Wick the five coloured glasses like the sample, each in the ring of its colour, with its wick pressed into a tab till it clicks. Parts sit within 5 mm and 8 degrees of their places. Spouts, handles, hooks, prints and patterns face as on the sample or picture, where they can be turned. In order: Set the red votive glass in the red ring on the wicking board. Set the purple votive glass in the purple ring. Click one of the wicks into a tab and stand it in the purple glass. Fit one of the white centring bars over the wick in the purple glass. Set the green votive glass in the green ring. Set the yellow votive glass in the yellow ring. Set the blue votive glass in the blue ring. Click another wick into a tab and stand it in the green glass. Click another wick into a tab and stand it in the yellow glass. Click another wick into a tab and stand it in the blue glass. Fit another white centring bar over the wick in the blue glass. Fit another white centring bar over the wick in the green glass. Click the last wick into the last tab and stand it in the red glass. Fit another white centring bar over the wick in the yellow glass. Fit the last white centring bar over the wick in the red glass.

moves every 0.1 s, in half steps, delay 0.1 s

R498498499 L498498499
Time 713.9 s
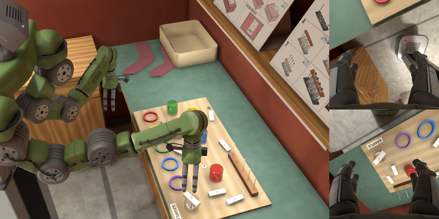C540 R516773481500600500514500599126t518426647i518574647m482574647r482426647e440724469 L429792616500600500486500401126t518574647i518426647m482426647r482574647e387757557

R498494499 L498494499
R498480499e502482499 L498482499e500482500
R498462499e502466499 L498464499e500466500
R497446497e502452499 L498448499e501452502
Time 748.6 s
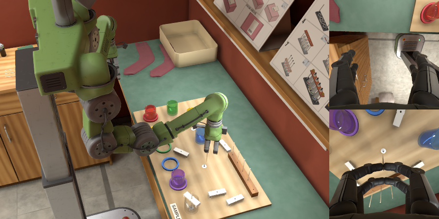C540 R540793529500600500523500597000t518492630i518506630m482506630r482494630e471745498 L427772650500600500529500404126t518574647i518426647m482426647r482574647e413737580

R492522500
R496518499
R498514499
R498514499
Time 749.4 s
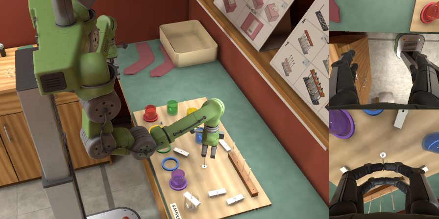C540 R539800530500600501523499597000t518492630i518506630m482506630r482494630e469749497 L426772650500600500529500404126t518574647i518426647m482426647r482574647e413737580

R499502498
R499506498
R499510498
R499510498
hold
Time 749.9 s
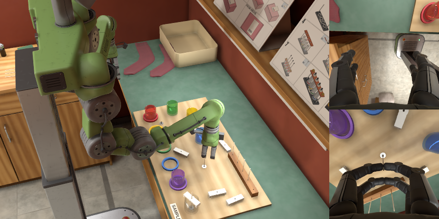C540 R539801530500600501523499597000t518492629i518506630m482506630r482494630e469749497 L426772650500600500529500404126t518574647i518426647m482426647r482574647e413737580

hold
hold
hold
hold
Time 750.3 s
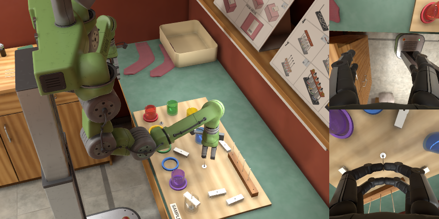C540 R539802530500600501523499597000t518492629i518506630m482506630r482494630e469749497 L426772650500600500529500404126t518574647i518426647m482426647r482574647e413737580

hold
R497492497
R495478497
R495456495
R487440491
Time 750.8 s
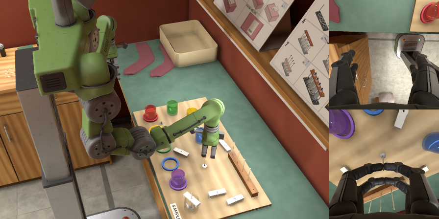C540 R538799530500600501523499597000t518492629i518506630m482506630r482494630e469749497 L427773650500600500529500404126t518574647i518426647m482426647r482574647e413737580

R471432477
R449432460
R430444445500500500500
R417458434t501508496i499487491
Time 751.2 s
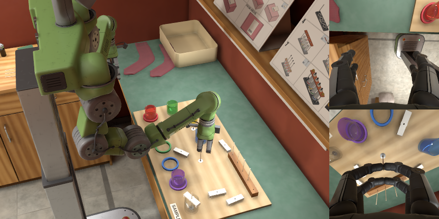C540 R531786524501600501523498597000t518492629i518506630m482506630r482494630e464745494 L427773650500600500529500404126t518574647i518426647m482426647r482574647e413737580

R411474429
R412484431
R426498444
R444508458
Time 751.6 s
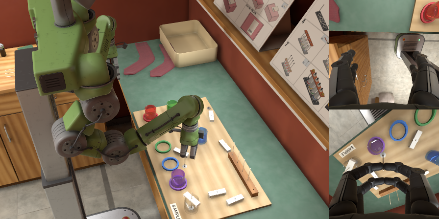C540 R514780511502600502523498597000t519492630i518506630m482506630r482494630e447743486 L426772650500600500529500404126t518574647i518426647m482426647r482574647e413737580

R470512475
R488510489t499506496i500489492m500489493r500511493
Rt499503498i500493495m500493496r500507496
Rt500503499i500494497m500494497r500506497
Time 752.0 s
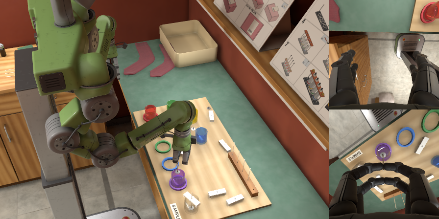C540 R509782506501600501523499597000t518492630i518506629m482506630r482494630e438743483 L426772650500600500529500404126t518574647i518426647m482426647r482574647e413737580

hold
hold
hold
hold
R499516498
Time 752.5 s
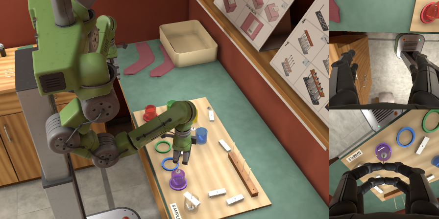C540 R509782506501600501523499597000t519492631i518506630m482506630r482494630e439743483 L426772650500600500529500404126t518574647i518426647m482426647r482574647e413737580

R501536498499500502500
R499554498
R500562500
R500556500
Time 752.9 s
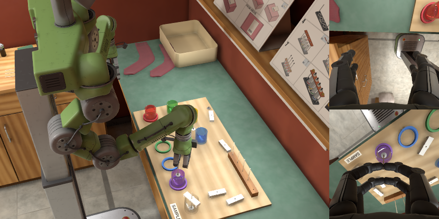C540 R509791506499600500523500597000t519492631i518506630m482506630r482494630e438748483 L426772650500600500529500404126t518574647i518426647m482426647r482574647e413737580

R500542500t500504497
R498530499t500504498
R498520499t500503499i500496498m500496498r500504498
R498510499t500501500i500498499m500498499r500502499
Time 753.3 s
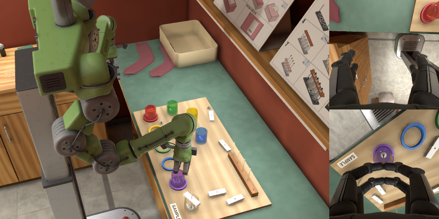C540 R509799506499600500523500597000t519492631i518506630m482506630r482494630e438752483 L426772650500600500529500404126t518574647i518426647m482426647r482574647e413737580

Rt500499500i500501500m500501500r500499500
Rt500498500i500501500m500501500r500499500
Rt500498500i500502500m500502500r500498500
Rt500497500i500502500m500502500r500498500
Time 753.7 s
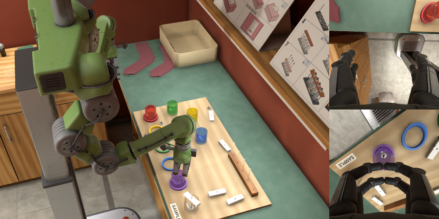C540 R509800506500600500523500597002t519490631i518508630m482507630r482492630e437752483 L426772650500600500529500404126t518574647i518426647m482426647r482574647e413737580

Rt500495500i500506500m500506500r500494500
Rt500496500i500506500m500506500
Rt500498500m500505500r500495500
hold
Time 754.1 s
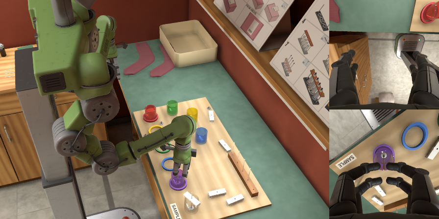C540 R509800506500600500523500597012t519485631i518513630m482512630r482487630e437752483 L426772650500600500529500404126t518574647i518426647m482426647r482574647e413737580

hold
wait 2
R499478498
R501458502t500498499i500503500m500503500r500498500
R499454517500502500500t500492500i500508500m500508500r500492500
